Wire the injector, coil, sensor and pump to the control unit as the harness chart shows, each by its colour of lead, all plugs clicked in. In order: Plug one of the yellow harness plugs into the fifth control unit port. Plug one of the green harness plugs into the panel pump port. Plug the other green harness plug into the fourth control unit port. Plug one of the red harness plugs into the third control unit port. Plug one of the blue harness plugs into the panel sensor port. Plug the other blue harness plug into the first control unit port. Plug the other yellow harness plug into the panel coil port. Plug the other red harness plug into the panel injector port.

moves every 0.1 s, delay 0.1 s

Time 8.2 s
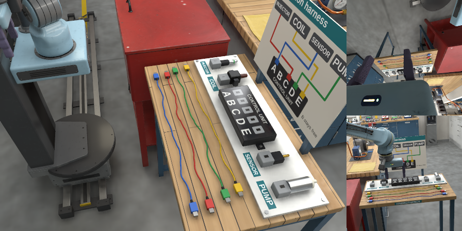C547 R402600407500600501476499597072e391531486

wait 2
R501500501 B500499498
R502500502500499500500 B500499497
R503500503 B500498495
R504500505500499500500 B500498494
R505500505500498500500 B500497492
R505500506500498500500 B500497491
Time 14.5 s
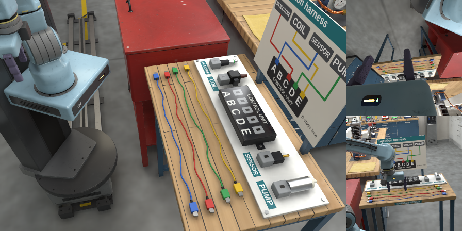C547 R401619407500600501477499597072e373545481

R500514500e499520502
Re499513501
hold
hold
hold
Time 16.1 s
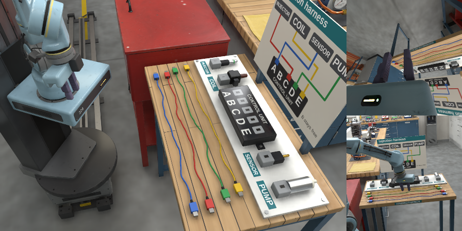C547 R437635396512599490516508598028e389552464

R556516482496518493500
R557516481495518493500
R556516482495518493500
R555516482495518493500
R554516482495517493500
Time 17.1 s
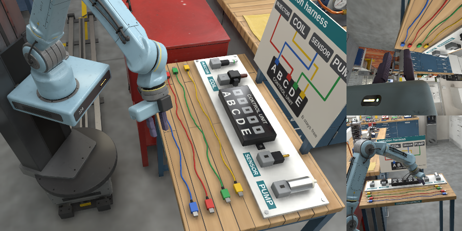C547 R497652376519591463576510564028e433569443

R555516481495518493500
R554516483495517493500
R550517484496514494500
R545519485497512495500
R540523487497509496500
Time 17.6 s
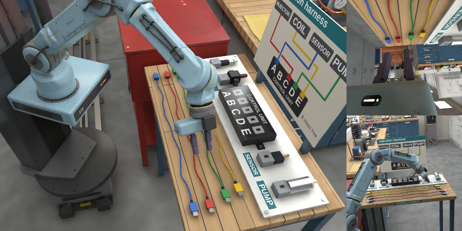C547 R526662367516586451593504536028e459591442

R535525489498506497500
R531524490498504498500
R526522491499503499500
R519516494499502499500
R511510496
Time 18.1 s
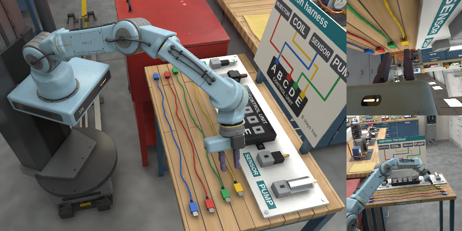C547 R545675361513583446597501525028e473618435

R505503498
R501501499
hold
hold
hold
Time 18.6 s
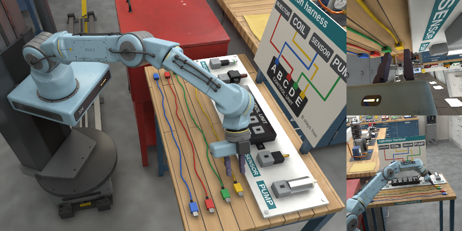C547 R548677360513583446597500524028e474624433

R501502495
R502504490
R502508485
R502511485
R501513488
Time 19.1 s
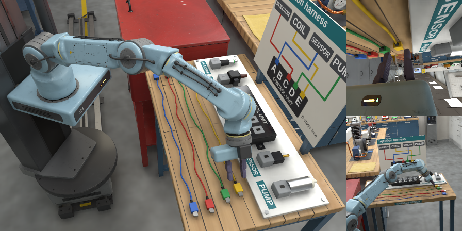C547 R548679356513583446597500524028e474630429

R500512494500499500500
R499508498
R498505499
R499502500
hold
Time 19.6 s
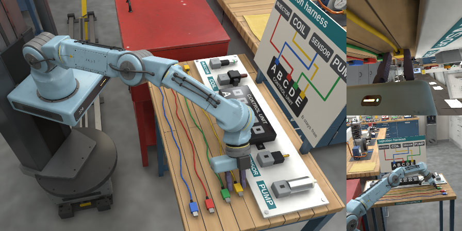C547 R548684352513583446597500525028e474635426

hold
R500500500500500500472
hold
hold
hold
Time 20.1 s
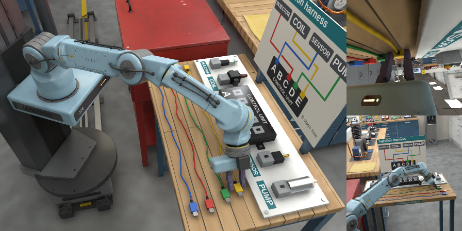C547 R548685352514583446597500525020e474635426

hold
hold
R500496500
R499491500500499501500
R497485502498494505500
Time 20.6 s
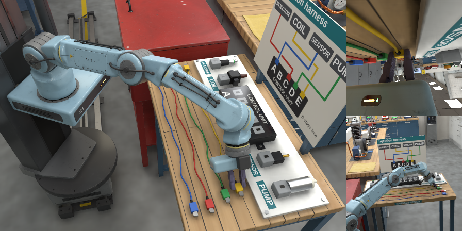C547 R548683352513583446597500525019e474635426

R495481504497489510500
R492480508496484517500
R490481508494479522500
R491481511494476525500
R494482512493475526500
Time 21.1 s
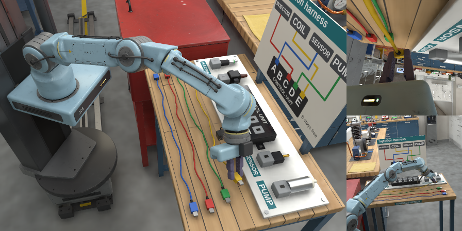C547 R544673356507581442581529551019e473626430

R499485513493475526500
R503486515494475526500
R506486515493474526500
R508486516493474525500
R508486517493474526500
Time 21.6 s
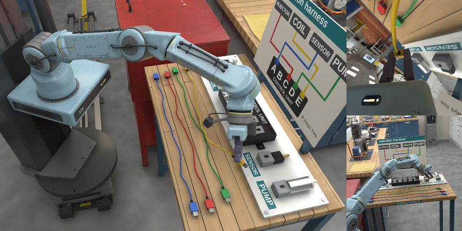C547 R545665363498575434525565572019e475622437

R509485517493473527500
R509486517493474527500
R509488518493474526500
R509492521493474526500
R509494524493475525500
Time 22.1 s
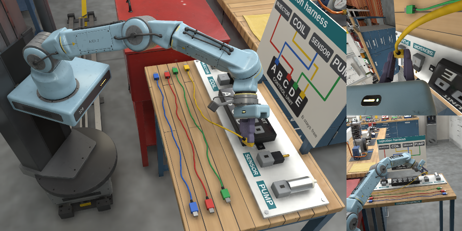C547 R550658373500564424456568558019e477619446

R510498526494475525500
R510499529494474526500
R509499530494475525500
R509501529494476524500
R509504529494476523500
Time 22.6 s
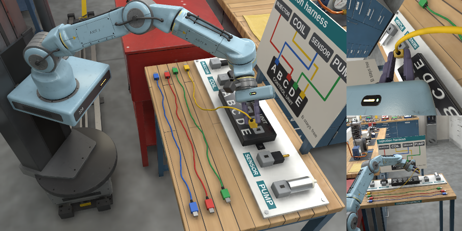C547 R555657389509557418410539517019e476612459

R510508530494477523500
R508511527495481519500
R506516522496485515500
R504514516498490510500
R503510510499495505500
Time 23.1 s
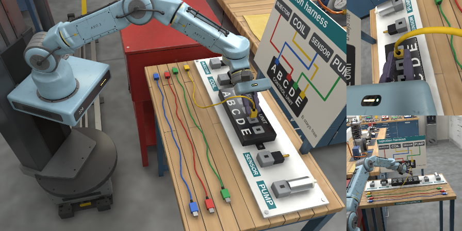C547 R559663403519554418402504479019e475609468

hold
R500501501
R500500499500500500500
hold
R500500500
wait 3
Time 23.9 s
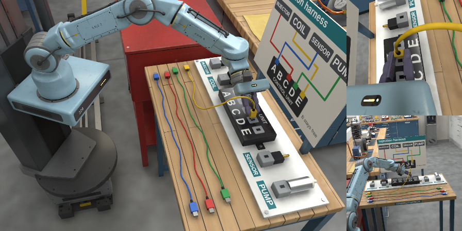C547 R560664405520554419403501476019e476609469

R502500496
R504501491501500501500
R508503485502500501500
R510503482502499501500
R508505485
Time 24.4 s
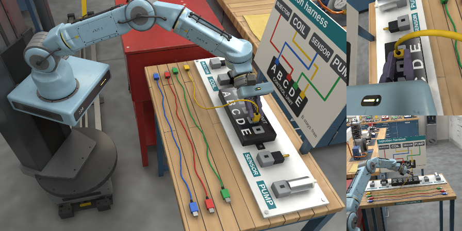C547 R562665400520556420403500476019e477612466

R505504490
R503506496501500500500
R501506499
R500508500
R501509501
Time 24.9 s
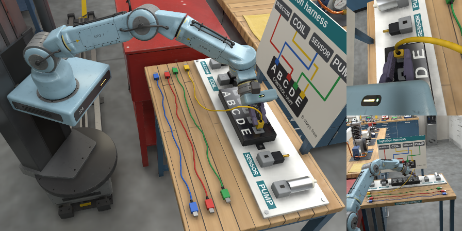C547 R565668396520557420403500476019e479618461

R500511500
R500512500
R499512500
R500512500
R500509500
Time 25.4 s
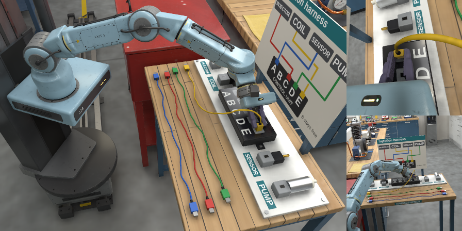C547 R565671396521556420403501476019e480619461

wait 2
R499505500
R499501500
R499499500
R499497500
hold
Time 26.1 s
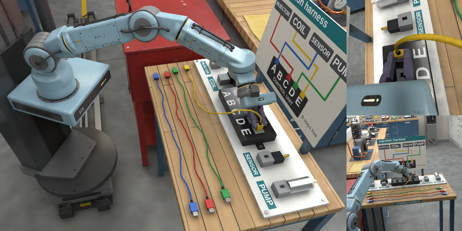C547 R565671396520557420403500476019e479619461

hold
R499498500
R499500500500500500514
R499500500500500500510
hold
hold
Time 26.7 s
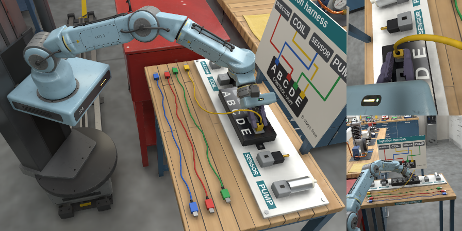C547 R565671396520557421403500475027e479619461

R500500501
R499499502
R497496505
R495490513
R493484521
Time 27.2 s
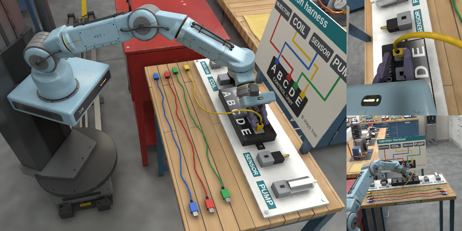C547 R564670397520557421403500476029e479618462

R492478526500502498500
R490473524501506495500
R490469512503512489500
R490468499505518483500
R489474486506523478500
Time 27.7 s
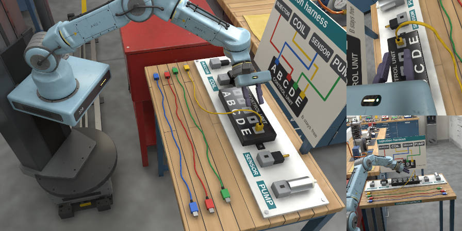C547 R559657408518557420402509485029e474606470

R489483479506526475500
R490493476507527474500
R491502478507527475500
R492506479506526476500
R492506479506525475500
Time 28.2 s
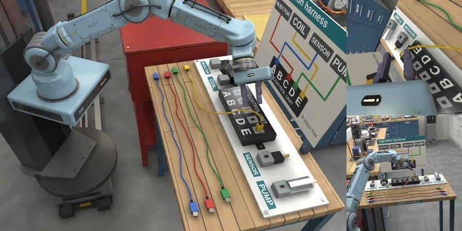C547 R554650398506562421421551533029e474607464

R491506478506526475500
R491506479507526476500
R491507478507526475500
R491505478506526474500
R492506478506527474500
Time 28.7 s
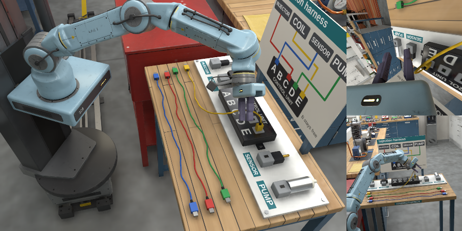C547 R549653386499570428477570568029e475610456

R492506478507527474500
R492506479507526475500
R493506480506525475500
R493506479507526474500
R492506478507527474500
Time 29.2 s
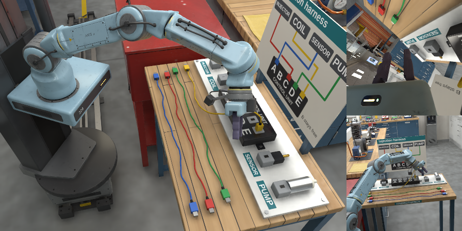C547 R545657374501578437546555569029e473610447

R493507478506526476500
R493511478506524477500
R493518479505520480500
R493525478504516484500
R493532479504513487500
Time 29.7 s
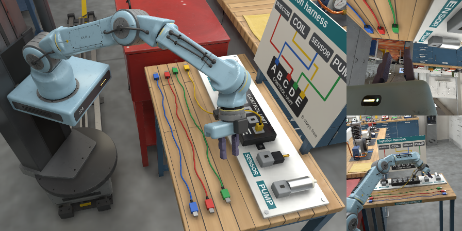C547 R541663362510582444590517541029e471610439

R493532481503510490500
R496523488501506494500
R498514493500503497500
R499507496
R500502499500500499500
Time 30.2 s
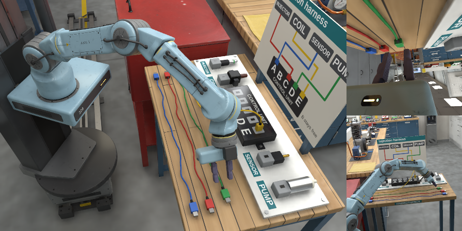C547 R538676354514583445597501525029e471615434

R500499501
hold
hold
hold
R501502496
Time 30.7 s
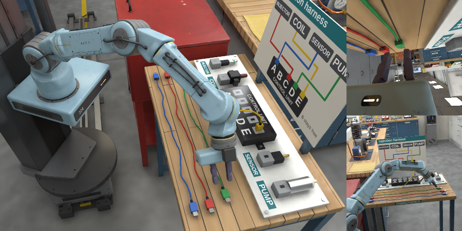C547 R538677353514583445597500525029e471615434

R502505493
R503510489500499501500
R504513488500498500500
R502514490
R500511495
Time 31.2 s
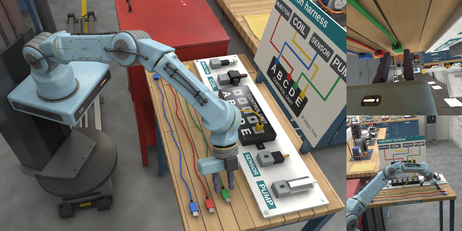C547 R539682349515583446596500527029e471620429

R499507498500500500500
R498504499
hold
hold
R500500500500500500471
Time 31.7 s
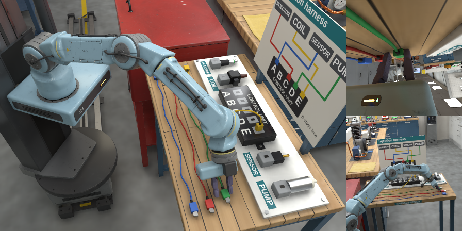C547 R539684348515583446596500527029e471622428

hold
hold
hold
hold
hold
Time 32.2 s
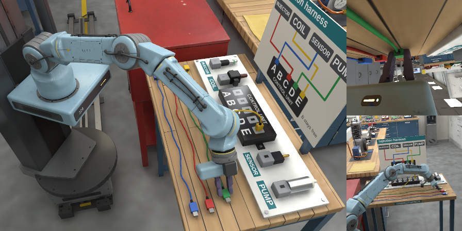C547 R539684348515583446596500527019e471622428

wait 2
R500496500
R500490500500499502500
R499479502499494506500
R497469503497489510500
R496459506495483516500
R497456508495478522500
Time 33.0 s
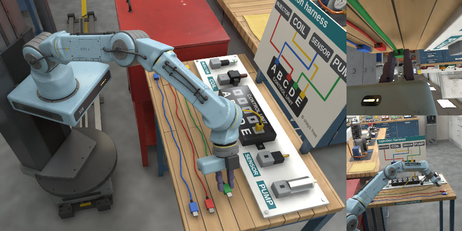C547 R538676348513583445593508535019e470619429

R498457511494476525500
R500464514494475525500
R504471520493474525500
R507480523493475525500
R510485526494475525500
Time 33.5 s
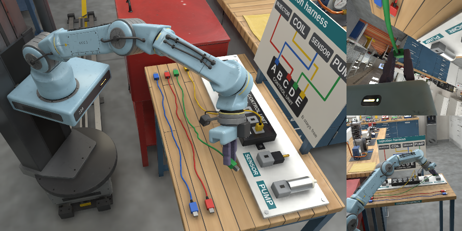C547 R538655355503580440555549568019e470612433

R511486527494474525500
R511486527493475525500
R511487528493475525500
R512489528494475524500
R512489529494475524500
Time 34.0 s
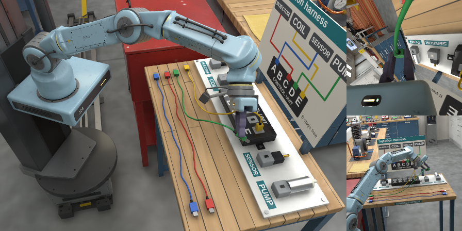C547 R544647370498572430490569572019e472610444

R512491533494475524500
R513495538494475525500
R514499542493475525500
R516502545493474525500
R516502547494474525500
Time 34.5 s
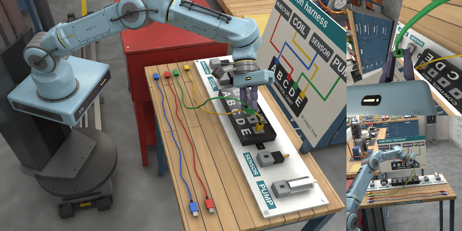C547 R551643390503563422430557544019e473606459

R515503545494475525500
R514507542494476524500
R511511536495478521500
R505520523496482517500
R500529511497486513500
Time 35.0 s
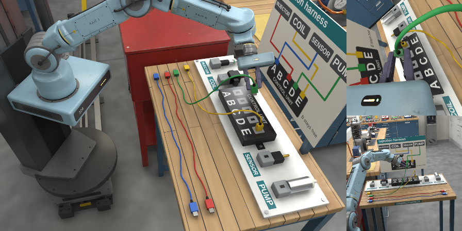C547 R559646413513557419402519498019e473604473

R497534503498490510500
R496533498498493507500
R496524497499495504500
R497515498499497502500
R499506500500499501500
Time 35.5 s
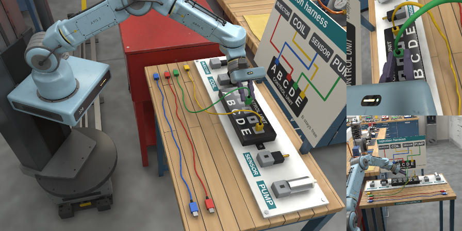C547 R557662415518557420402501479019e473605476

hold
R500500499
hold
hold
hold
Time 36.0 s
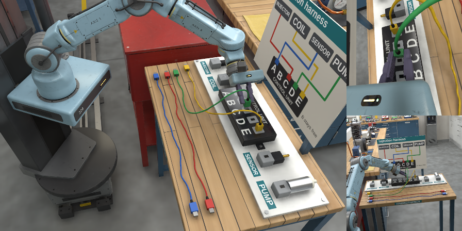C547 R557664415518557420402500478019e474605476

R503501496
R506503490
R510505483500499501500
R511505481
R508507486
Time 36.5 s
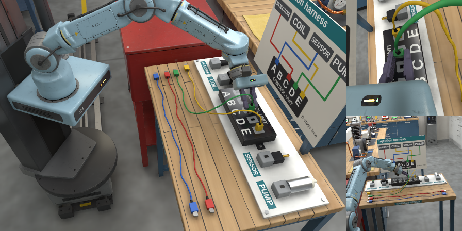C547 R560665410518557420403499477019e475609472

R505507493
R502507498
R501507499
R500506500
R500506500
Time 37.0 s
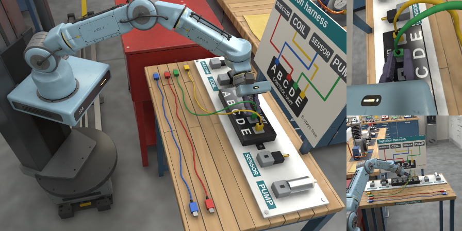C547 R562669407519557420403500477019e478614469

hold
hold
hold
R500501500
R500500500501500501515
R500500500501500501514
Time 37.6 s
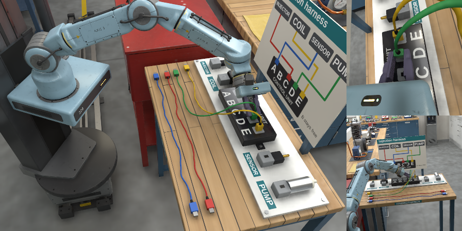C547 R562670407519557420403500477019e478614469

R499500500500500500500
hold
hold
R499500499500499500500
R498500498499497499500
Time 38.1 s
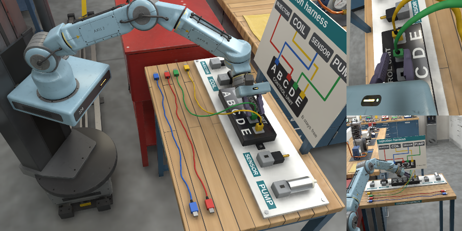C547 R562670407519557420403499477033e478614469

R499499497495490498500
R501498496492484496500
R502499496491482495500
R503500497492481496500
R502500499494484497500
